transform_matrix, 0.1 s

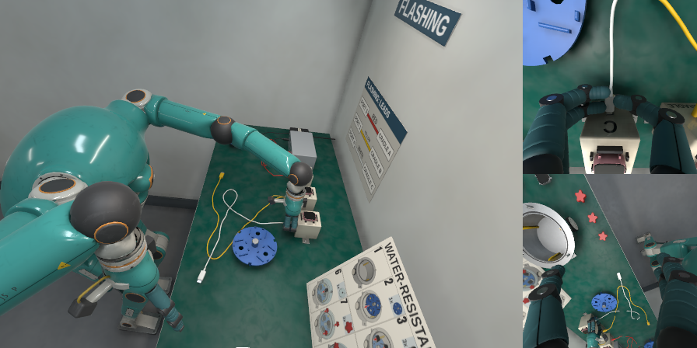R 337 -428 278, -1 0 -100, -90 43 0, 126, tips 0 -75 146, 12 74 147, -12 74 147. L 648 -29 29, 1 0 -100, 2 100 0, 5, tips 0 13 129, 12 -8 130, -12 -12 130. Base. Camera 500 -629 769, 4 76 -65, 99 3 10
right matrix: -0.431 -0.902 -0.006 0.337 -0.902 0.431 -0.004 -0.428 0.006 0.004 -1.000 0.278; gripper: 0.126; thumb: 0.000 -0.075 0.146; index: 0.012 0.074 0.147; middle: -0.012 0.074 0.147
left matrix: -1.000 0.023 0.013 0.648 0.023 1.000 0.000 -0.029 -0.013 0.000 -1.000 0.029; gripper: 0.005; thumb: 0.000 0.013 0.129; index: 0.012 -0.008 0.130; middle: -0.012 -0.012 0.130
base: 0.000 0.000 0.000

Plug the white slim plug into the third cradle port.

right matrix: -0.431 -0.902 -0.006 0.338 -0.902 0.431 -0.004 -0.428 0.007 0.004 -1.000 0.277
left matrix: -1.000 0.022 0.010 0.648 0.022 1.000 0.001 -0.026 -0.010 0.002 -1.000 0.029; gripper: 0.000; thumb: 0.000 0.002 0.121; index: 0.012 0.001 0.125; middle: -0.012 -0.001 0.125
